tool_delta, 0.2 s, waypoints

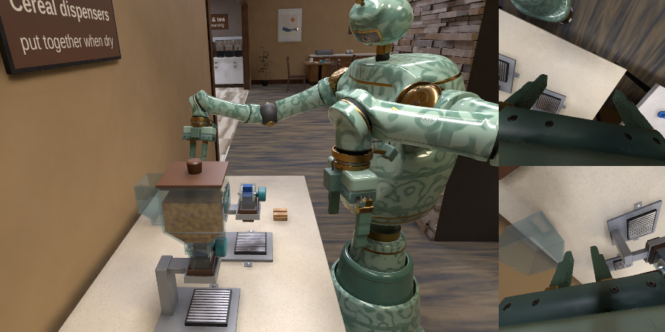R -196 405 1090, -9 92 -38, 97 0 -23, 30. L 177 337 540, 0 100 0, 14 0 -99, 110. Base. Camera 1375, -1 37 93, 100 3 0

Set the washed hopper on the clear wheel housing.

R500500500 L500500500 B523469530
